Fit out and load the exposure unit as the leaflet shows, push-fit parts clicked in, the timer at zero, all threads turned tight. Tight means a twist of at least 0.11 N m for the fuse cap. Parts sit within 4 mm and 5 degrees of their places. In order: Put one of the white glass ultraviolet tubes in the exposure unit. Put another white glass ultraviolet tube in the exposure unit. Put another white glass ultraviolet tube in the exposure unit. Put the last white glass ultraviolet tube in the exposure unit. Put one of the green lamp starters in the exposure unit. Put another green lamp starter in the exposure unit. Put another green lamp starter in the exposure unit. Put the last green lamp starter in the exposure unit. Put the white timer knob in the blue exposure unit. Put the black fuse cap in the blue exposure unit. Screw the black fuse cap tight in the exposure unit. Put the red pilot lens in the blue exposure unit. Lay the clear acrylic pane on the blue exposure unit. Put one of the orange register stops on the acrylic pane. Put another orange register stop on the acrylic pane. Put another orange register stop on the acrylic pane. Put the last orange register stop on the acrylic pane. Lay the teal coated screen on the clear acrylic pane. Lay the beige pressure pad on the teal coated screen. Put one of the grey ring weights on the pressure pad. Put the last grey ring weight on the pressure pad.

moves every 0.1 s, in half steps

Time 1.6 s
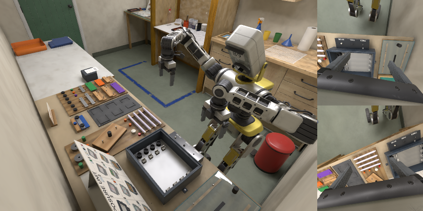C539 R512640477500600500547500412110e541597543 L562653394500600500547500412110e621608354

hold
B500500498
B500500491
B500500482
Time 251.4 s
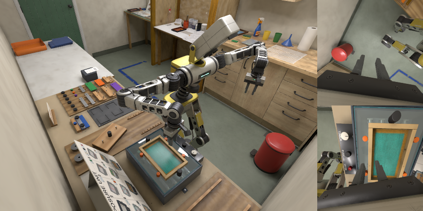C539 R520686401500600500440500420029e459642438 L653675497500600500413500550033e679625564

R500500500
hold
hold
B501500496
B501500486
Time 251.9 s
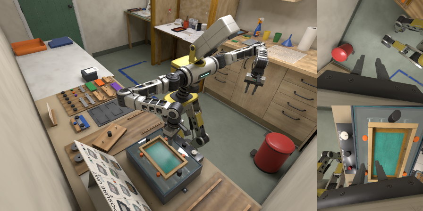C539 R520686401500600500440500420029e459642438 L652675496500600500413500550033e679625563

B500500471
R498500500 B500500457
L498500498 B500500445
R498500500 B501500437
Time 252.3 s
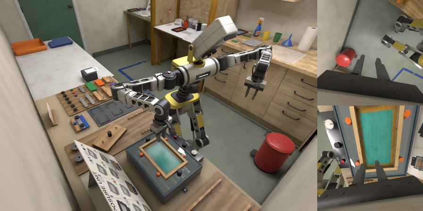C539 R502686408500600500429500430029e449642451 L647675482500600500422500562033e683625548

B501500431
B501500429
B500500431
B500500436
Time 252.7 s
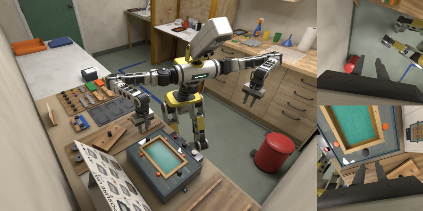C539 R479686422500600500415500447029e436642476 L637675464500600500437500577033e685625520

B501500445
B501500456
B500500469
R502500500 B500500484
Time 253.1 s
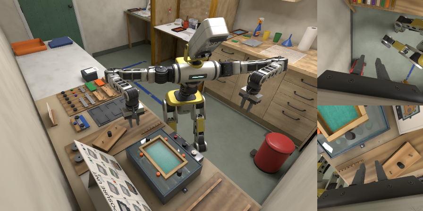C539 R467686432500600500410500457029e431642493 L629675454500600500447500585033e684625502

L502498502
R502500498
hold
hold
hold
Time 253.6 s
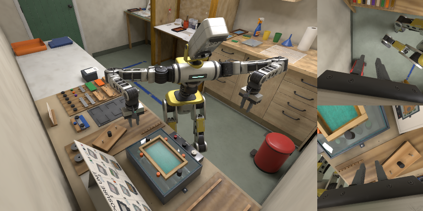C539 R467686432500600500410500457029e431642493 L629675454500600500447500585033e684625501

hold
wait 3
R488498501500496500515
R474496504500490500500
R455498507500480500500
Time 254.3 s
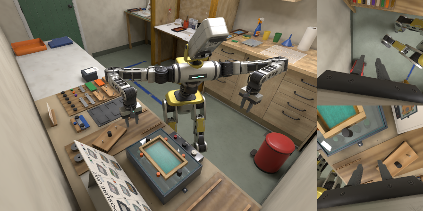C539 R464686433500600500412500452044e431642495 L629675454500600500447500585033e684625501

R439502508500470500500
R433506508500466500500
R435506508500466500500
R437506508500466500500
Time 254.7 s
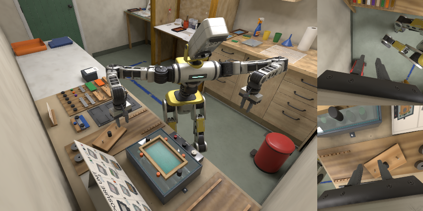C539 R449687434500600500427500432044e430641503 L629675454500600500447500585033e684625501

R435506508500466500500
R433510510500468502500e501504522
R435514510500468502500
R437520508500468500500
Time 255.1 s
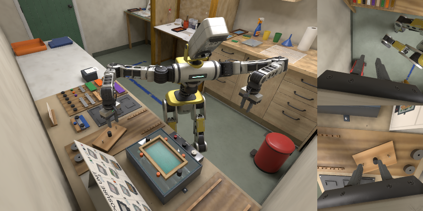C539 R435690436500600500446500416044e431642508 L629675454500600500447500585033e684625501

R441530506500472500500
R458534505
R480530503500496502500
R494516502
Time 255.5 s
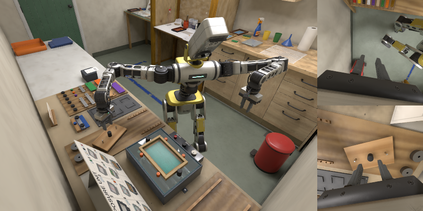C539 R428696437500600500455500411044e431641509 L629675454500600500447500585033e684625501

hold
R500500500
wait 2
R500510500
R500522500
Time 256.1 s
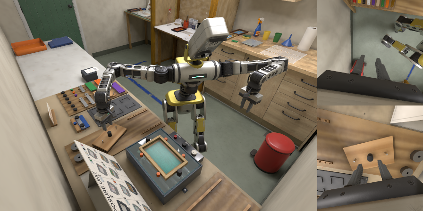C539 R427696437500600500454500411044e431641509 L629675454500600500447500585033e684625501

R500536498
R500546498500498500500
R500548500e498508496
R500546502
